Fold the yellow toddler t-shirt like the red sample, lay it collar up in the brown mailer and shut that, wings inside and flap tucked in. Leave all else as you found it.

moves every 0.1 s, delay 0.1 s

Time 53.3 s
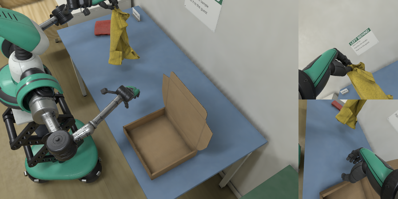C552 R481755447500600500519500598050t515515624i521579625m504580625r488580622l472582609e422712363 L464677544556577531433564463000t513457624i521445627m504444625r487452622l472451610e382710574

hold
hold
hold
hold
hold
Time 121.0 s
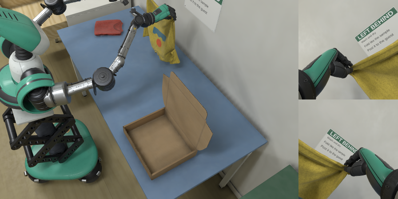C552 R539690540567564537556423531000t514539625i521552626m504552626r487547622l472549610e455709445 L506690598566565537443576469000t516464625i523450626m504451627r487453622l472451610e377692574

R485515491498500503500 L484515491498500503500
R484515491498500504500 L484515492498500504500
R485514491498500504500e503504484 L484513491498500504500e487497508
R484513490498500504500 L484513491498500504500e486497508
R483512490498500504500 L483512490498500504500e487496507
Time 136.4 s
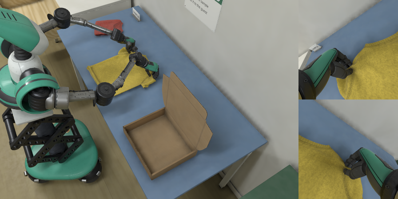C552 R515790529502600501597497524004t515533625i521552626m504550626r487549622l472553610e452738446 L478790588502600502432503427003t514466625i521447626m504450627r487449622l472447610e379718577

Rt500504500i500494499 Lt501496499i500503499
Rt501507498 Lt501490497i499506498m501505498
Rt501512497i499494498m500496498 Lt502485495i499508497m501506497
Rt501515496i499494498m500495498 Lt502484495i499507497
L500505501
hold
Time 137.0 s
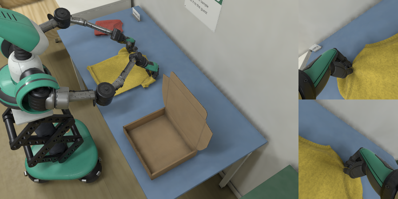C552 R515790529502600501597497524000t515534625i521549625m503549626r487547622l472549609e452738446 L478790588502600502432503427000t514466625i521450625m504451626r487453622l472451610e379718577

hold
L500506501
hold
R501505499
hold
Ri499493497
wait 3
R502506499
hold
hold
R501505500 L500505501
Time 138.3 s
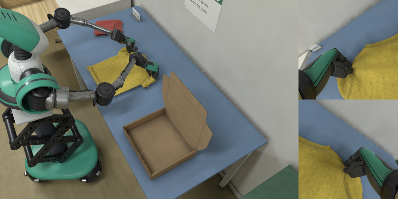C552 R516790529502600501597497524000t515535625i522549625m503549626r487547622l472549609e452738446 L478790588502600502432503427000t514466625i520451625m504451626r487453622l472451610e379718577

hold
L500506501
R501506499
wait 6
R501502500499500501500t501516495i498492497m501494497 L500503501500500501500t502482494i500507497m501506497
R501498500498499501500t502520493i498489496m501493497 L500499501500501502500t503477492i500510496m501507496
R501492501498498500500t502520493 L500494500501502502500
R500486501498497499500m502493496 L500488499501503502500
R498482501497496499500 L500483497502504502500t502476492
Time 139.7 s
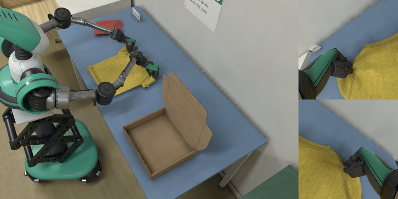C552 R516789529502600499597499525000t515535625i521549625m503548626r487547622l472549609e452737447 L478789588500600502431501428000t515466625i522452625m505451626r487453622l472451610e379718577

R496481502496495499500 L501481496502505502500
R496482504496494498500 L502481495503506502500
R496483504497494497500 L502482494504507502500
R495485505497494497500 L503482492504507501500
R493486505497494498500 L502483490504507501500
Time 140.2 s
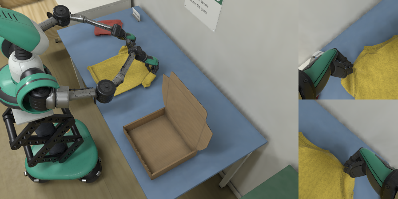C552 R514781530505600494594497534000t515535625i521549625m504548626r487547622l472549609e453733447 L479780586497600507424502435000t515466626i523452625m505451626r487453622l472451610e379714577

R493488506497494498500 L502485490504506501500
R494490505497495498500 L502488492503505502500e501490497
R495493505498496498500 L502491493502504501500
R496496503499498499500 L502493495501503501500
R498498501
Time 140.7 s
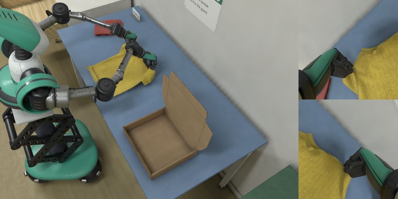C552 R511775533510599490590496543000t515535625i521549625m504548626r487547622l472549609e453731448 L480773582496599513418505443000t515466626i523452625m505451626r487453622l472451610e379709577

hold
hold
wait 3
L499500500501500500500
hold
L500499500
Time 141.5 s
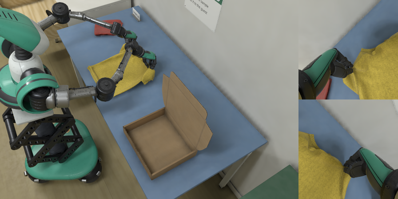C552 R511774533510599489590496543000t515535625i521549625m504548626r487547622l472549609e453731448 L480773581496599514417504444000t515466626i523452625m505451626r487453622l472451610e379709576

hold
hold
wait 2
R501497498499500500500 L500499499499501499500
R503495496499501499500
R505493493498502499500 L499498499499501499500
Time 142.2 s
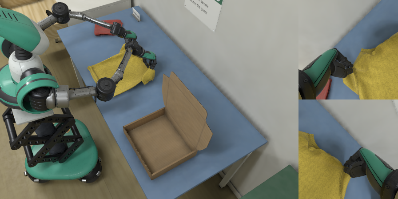C552 R512773532510599489590496543000t515535625i521549625m504548626r487547622l472549609e453730448 L480772581496599514417505444000t515466626i523452625m505451626r487453622l472451610e379709577

R506492491498502499500 L500497499499502499500
R507491489497503499500 L500495498498503498500
R508491488497504498500 L500495497497504498500
R508492489495506497500 L500495497496505497500
R507495491495507497500 L500495498496505497500
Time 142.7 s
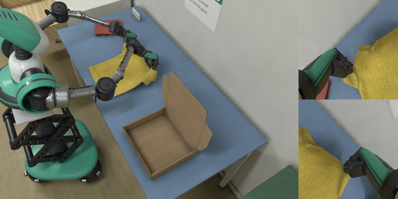C552 R515770527512598484592495538000t515535625i521549625m504548626r487547622l472549609e454729447 L481771580499599511415505448000t515466626i523452625m505451626r487453622l472451610e377709578

R502504496497505498500e499496505 L500497499497504498500
R498512500 L501498498499502499500
R497516503501500500500
R496517505502500501500
R495517505502500501500 L500499500
